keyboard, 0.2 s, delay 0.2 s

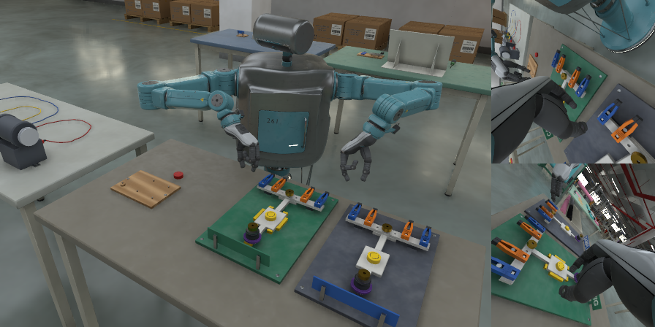R 20 602 1004, 4 98 -21, 67 -18 -72, 19, tips 15 23 124, 15 71 126, 6 43 74. L 346 594 935, 3 85 -53, 83 -32 -46, 19, tips 15 -23 124, 16 -71 125, 6 -43 74. Base. Camera 748, 1 51 86, 100 -2 0

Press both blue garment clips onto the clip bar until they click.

R> a20 r4 s31 k10 e7 l3 x1 L> d7 r1 k2 x1
